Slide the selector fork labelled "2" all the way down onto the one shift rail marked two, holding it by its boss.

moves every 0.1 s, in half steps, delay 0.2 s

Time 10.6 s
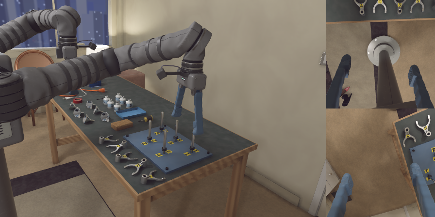C521 R526581426500600500460500591124e460543470 L418575487500600500541500409124e362516549

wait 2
R500500496498502499500
R501500491496502500500
R500500484494504499500
R501500475490506497500
R501500468487508494500
R502500462484512495500
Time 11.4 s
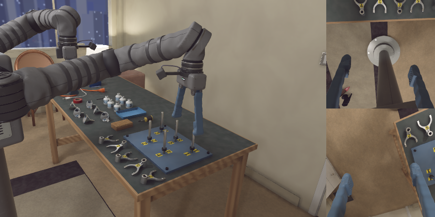C521 R527581425501600497461503592124e461544470 L418575487500600500541500409124e362516549

R502500454480514495500
R501496449476514493500
R499494443473514491500
R499488441471516490500
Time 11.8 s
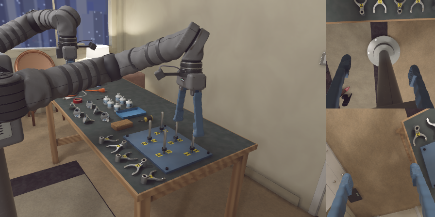C521 R527581418503599488467513594124e462550469 L418575487500600500541500409124e362516549

R498484438468518487500
R496480437464518485500
R495474436461518483500
R494466438459518480500
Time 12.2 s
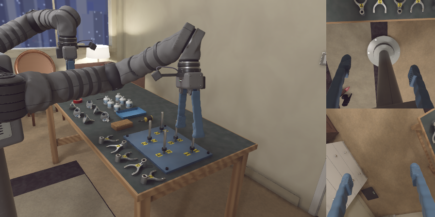C521 R527579409507596473476527593124e462557469 L418575487500600500541500409124e362516549

R493460442457518478500
R489452449453516476500
R488448458451514473500
R485442467448512471500
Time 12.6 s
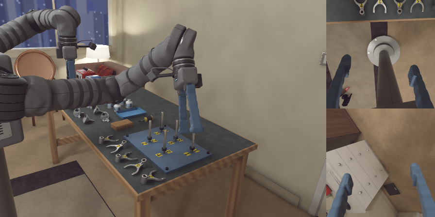C521 R526574399513586451490550586124e463570467 L418575487500600500541500409124e362516549

R484436481447510468500
R483432494445506467500
R479432508443500467500
R476430520439496470500
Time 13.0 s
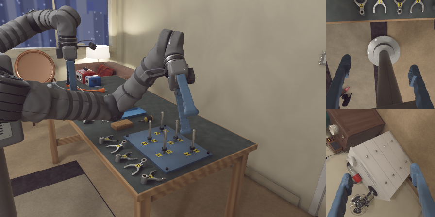C521 R523563393523562425508575565124e460590461 L418575487500600500541500409124e362516549

R475430529433492476500
R471428536423492484500e478610417
R469426544410494497500e483610396
R465422554394502513500e491606373
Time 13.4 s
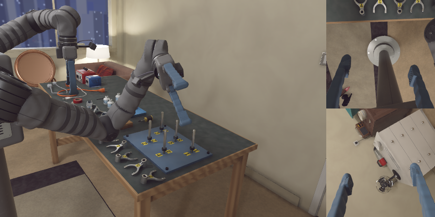C521 R519551396533528410521591536124e456608451 L418575487500600500541500409124e362516549

R463420569377516528500e497596351
R462424594360534541500e503584329
R463438623348554550500e509568309
R465468654342574549500e512546296
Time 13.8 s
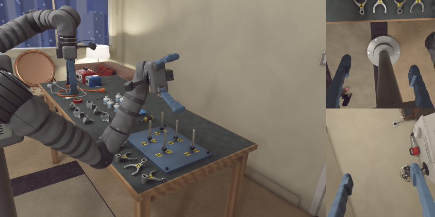C521 R513538405532473409513596476124e455624428 L418575487500600500541500409124e362516549

R464508682341588539500e512524292
R464554701343596524500e514500293
R460602705348600508500e517476302
R450636690361600490500e526454319
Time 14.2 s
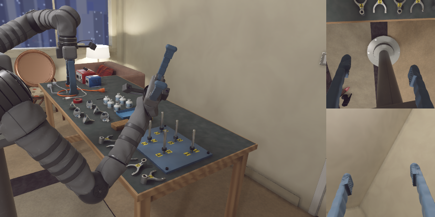C521 R507534431519414453468540414124e456631396 L418575487500600500541500409124e362516549

R440652660380592474500e536434344
R430644626400584460500e546422374
R425628597419574448500e554412399
R421612576433570433500e562402421
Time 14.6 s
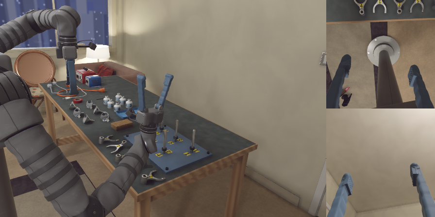C521 R498555461508402521424481438124e460623369 L418575487500600500541500409124e362516549

R419608561439566416500e570390435
R420618550442564392500e575374442
R427642531441556366500e573358446
R436666505444542342500e566346449
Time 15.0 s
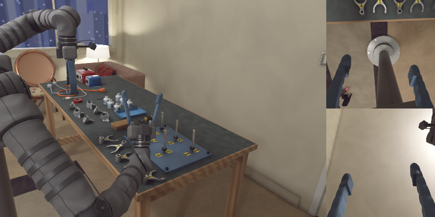C521 R485575475490419558402498480124e471606357 L418575487500600500541500409124e362516549

R444674473452520337500e551352454
R441656448460492354500e535372462
R429624436467470384500
R417594433471454412500
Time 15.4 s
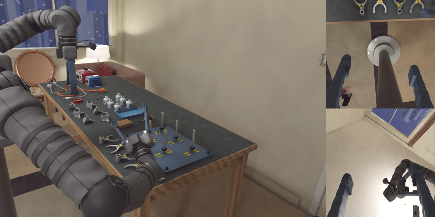C521 R473601475455466583429569490124e479583350 L418575487500600500541500409124e362516549

R407574434473448432500
R407562434472444446500
R413558435470446454500
R429558436469450455500
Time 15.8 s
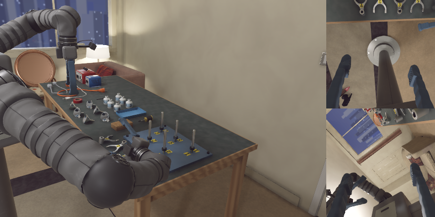C521 R458618464430508571475590465124e481574348 L418575487500600500541500409124e362516549

R448558436467456454500
R466558437468460452500
R486560442467466450500
R502558447468472448500
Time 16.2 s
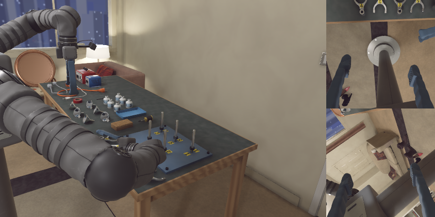C521 R446628453419538545509584446124e482571348 L418575487500600500541500409124e362516549

R518554455471478447500
R531550460474484447500
R545544469477490446500
R555536475481494446500
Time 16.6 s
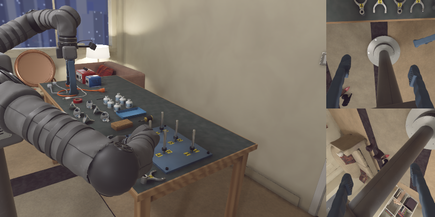C521 R446637445429566524540566437124e484570350 L418575487500600500541500409124e362516549

R563528482484498446500
R567520489488500446500
R568514497492502448500
R570506500495504450500
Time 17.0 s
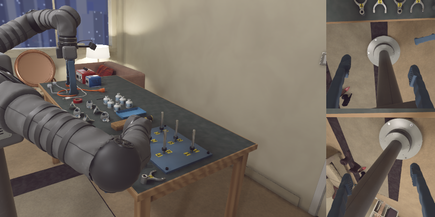C521 R455644440452587514559543432124e484568350 L418575487500600500541500409124e362516549

R570498505499508452500
R569490509499508455500
R567486513503510457500
R563482515503510460500
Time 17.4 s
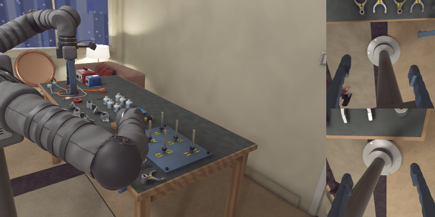C521 R467644441479597512567523429124e485567351 L418575487500600500541500409124e362516549

R558478516506510464500
R553474516506510466500
R548472517507510469500
R543472517508508472500
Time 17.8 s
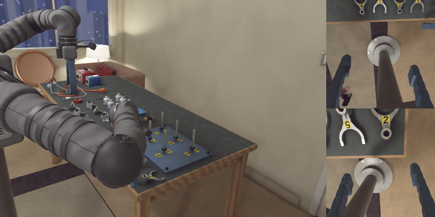C521 R477641443502599514566510426124e485567351 L418575487500600500541500409124e362516549

R537474516508508475500
R532476513508506479500
R528478512509506482500
R522480511507506485500
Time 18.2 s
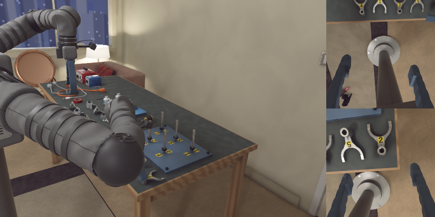C521 R484637446518597518564503423124e485566351 L418575487500600500541500409124e362516549

R518484509506504487500
R513488506503504490500
R510492503
hold
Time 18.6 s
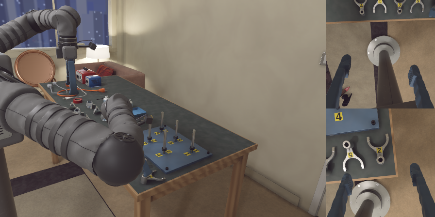C521 R488634447527594521562500421124e485566351 L418575487500600500541500409124e362516549

R502498501501500498500
hold
hold
R502508501500500500460
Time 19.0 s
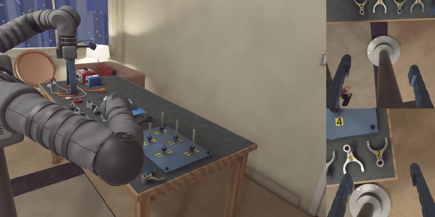C521 R489633448529593522561500421124e485566351 L418575487500600500541500409124e362516549

R504516505500500500460
R508526507500500500460
R509536508500500500460
R513544510500500500460
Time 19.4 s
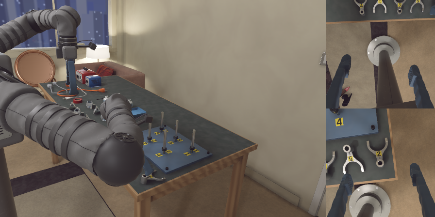C521 R489634448529593522561500421106e485567352 L418575487500600500541500409124e362516549

R514548511500500500462
R516550512
R514550511
R514548511
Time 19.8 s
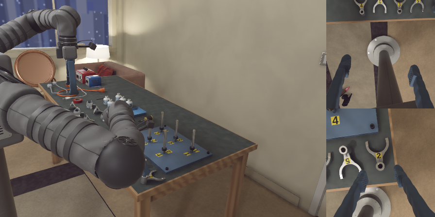C521 R491642450529593522561500421046e486571354 L418575487500600500541500409124e362516549

R513544510
R511536509
R509530508
R507522504
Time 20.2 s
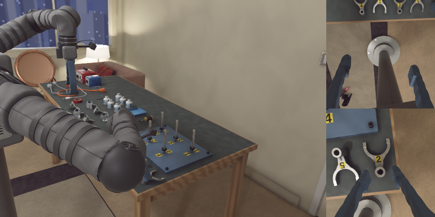C521 R493649452528593522561500421046e486574356 L418575487500600500541500409124e362516549

R504516505
R503510502
hold
hold
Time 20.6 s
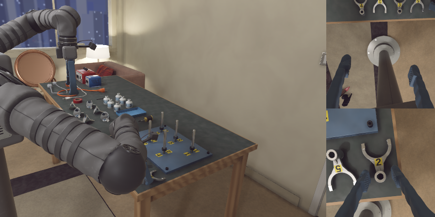C521 R495653452529593522561500421046e486576357 L418575487500600500541500409124e362516549

R500500500500500500460
R500500500500500500460
R500500500500500500460
hold
hold
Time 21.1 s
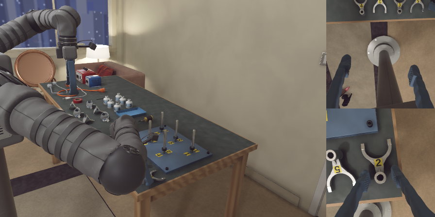C521 R495654452529593522561500421046e486576357 L418575487500600500541500409124e362516549

R500498500500500500472
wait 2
R500500500
R500498500
R500486500
R501470503
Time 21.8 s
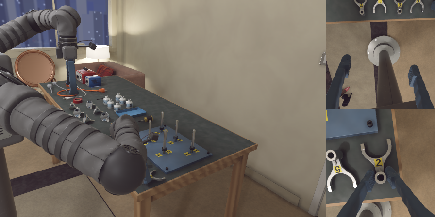C521 R495653453529593522561500421023e486576357 L418575487500600500541500409124e362516549

R500448507501500498500
R501430514
R500412531502500497500e514478520
R501402548502500497500
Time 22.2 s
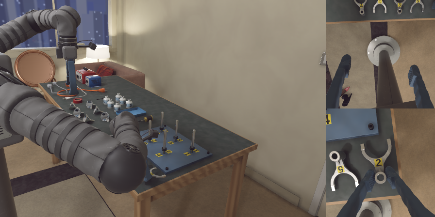C521 R495648453529593522561500421023e487574357 L418575487500600500541500409124e362516549

R501402571503500495500
R503408588503500495500
R502422604505500496500
R503434614506500494500
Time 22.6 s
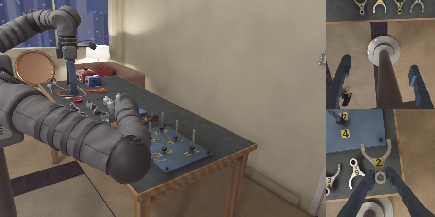C521 R495632462531592524561500421023e491572366 L418575487500600500541500409124e362516549

R501448622506500494500e526494623
R502456628504498493500e524474627
R503466630504498493500e519454626
R503472630504500493500e512442622
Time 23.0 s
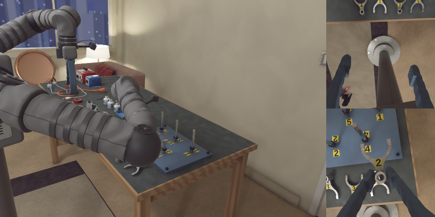C521 R496622478533591526561500421023e494573381 L418575487500600500541500409124e362516549

R503480630507500492500e504446620
R503486630e495450616
R503492626506500494500e487462609
R502496616506500494500e484466600
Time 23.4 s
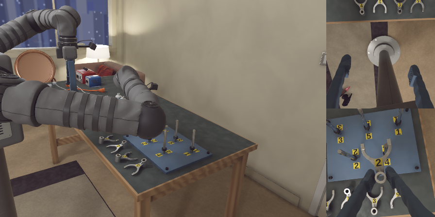C521 R496617503537589528561499421023e497563407 L418575487500600500541500409124e362516549

R501500602e480476586
R502502585e480480572
R502506567504498498500e483482555
R500506549e487488541
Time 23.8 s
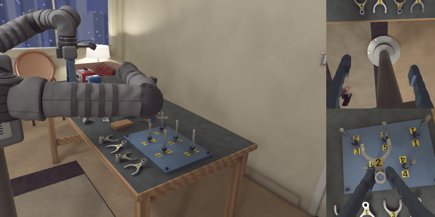C521 R497617520539587529561499421023e495559420 L418575487500600500541500409124e362516549

R500504531
hold
hold
hold
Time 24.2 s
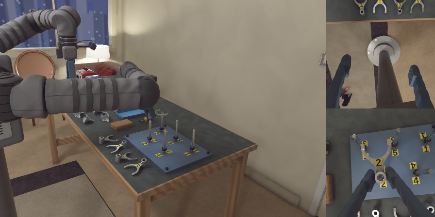C521 R497617529540587530561500421023e492556428 L418575487500600500541500409124e362516549

hold
R500502500
R499508502
R499512502
R499514502
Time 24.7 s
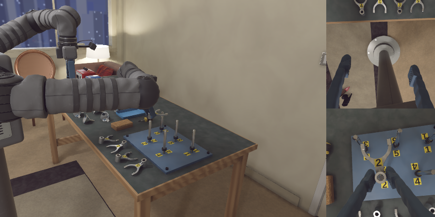C521 R497618530540587531562500421023e492557429 L418575487500600500541500409124e362516549

R500512500
R500510500
R500510500
R500512500
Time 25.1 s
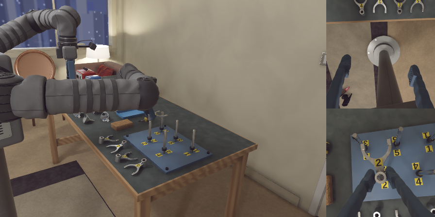C521 R497620530540587531562500421023e492558429 L418575487500600500541500409124e362516549

R500514500
R500514500
R500514500
hold
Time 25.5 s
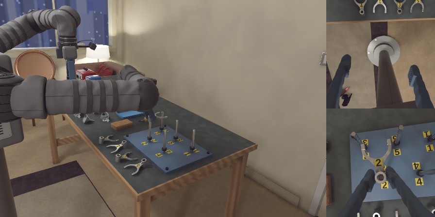C521 R497622530540587531561500421023e492559429 L418575487500600500541500409124e362516549

hold
hold
R500502500
R500510500
R500520500
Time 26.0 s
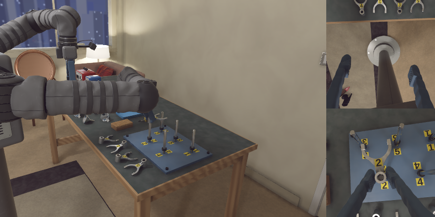C521 R497623530540587531562500421023e492560429 L418575487500600500541500409124e362516549

R500534500
R500544500
R500554500e497518505
R500558500e496512507
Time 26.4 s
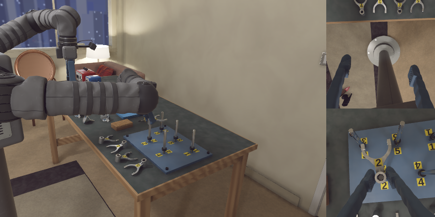C521 R497627530540586531562500421023e491563429 L418575487500600500541500409124e362516549

R500558500e496514507
R500556500e494520506
R500548500
R500538500
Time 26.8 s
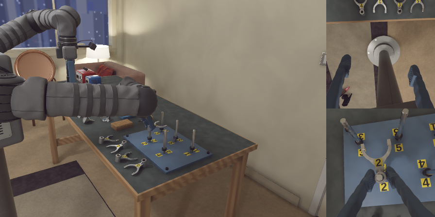C521 R497637530540586531561500421023e491565430 L418575487500600500541500409124e362516549

R500526500
R500520500
R500514500
R500508500
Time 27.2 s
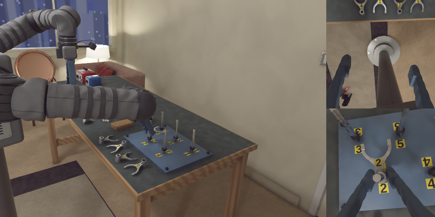C521 R497643530540586531561500421023e490568431 L418575487500600500541500409124e362516549

hold
R500504500
hold
hold
R500500500
hold
hold
hold
R500500500500500500523
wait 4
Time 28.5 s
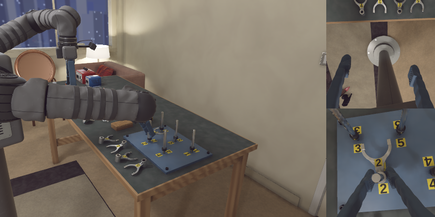C521 R497644530540586531562500421023e490569431 L418575487500600500541500409124e362516549

hold
R498496499
R491482492
R482464487
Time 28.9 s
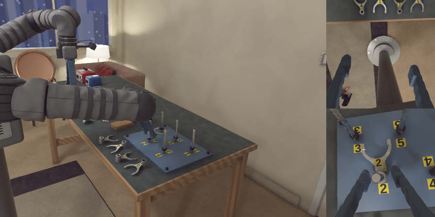C521 R497644530540586531562500421046e490569431 L418575487500600500541500409124e362516549

R473440479
R466422472
R459406468
R456402464
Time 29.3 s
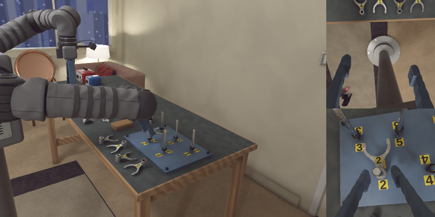C521 R494637528540586531562500421046e492564428 L418575487500600500541500409124e362516549

R457406467
R464418471
R471434478
R477452484
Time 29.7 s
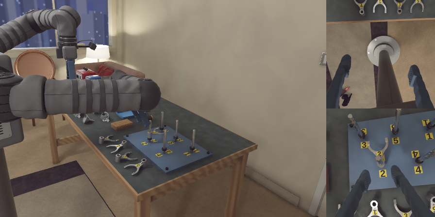C521 R487621522540586532562500421046e493554425 L418575487500600500541500409124e362516549

R487472490
hold
hold
R500498500
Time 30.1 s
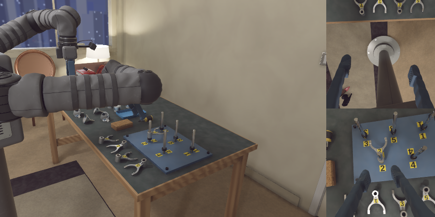C521 R483614519540586531562500421046e494550424 L418575487500600500541500409124e362516549

hold
hold
hold
hold
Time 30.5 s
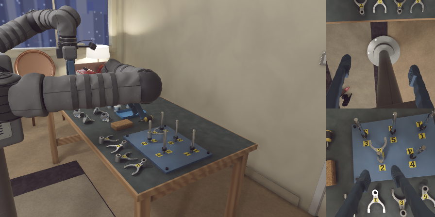C521 R483613519540586531562500421046e494550424 L418575487500600500541500409124e362516549

hold
hold
hold
hold
